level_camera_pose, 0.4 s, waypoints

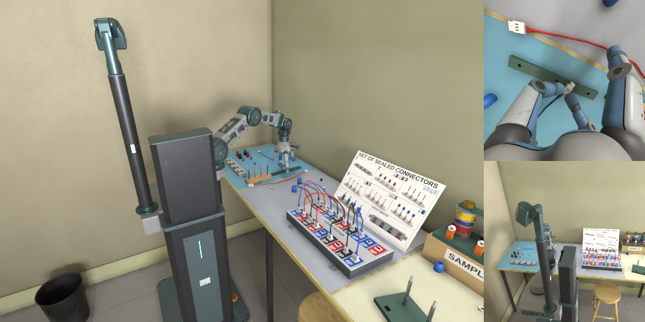R 222 682 1464, 1 100 -1, -100 1 -7, 8, tips 0 -13 157, 102 0 153, 0 14 157, -101 0 154. Base. Camera 731, -2 40 92, 100 5 0
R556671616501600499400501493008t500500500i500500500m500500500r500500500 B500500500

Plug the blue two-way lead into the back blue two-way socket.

R554670595500600500405500531000t500504498i499500500m500492496r499500500
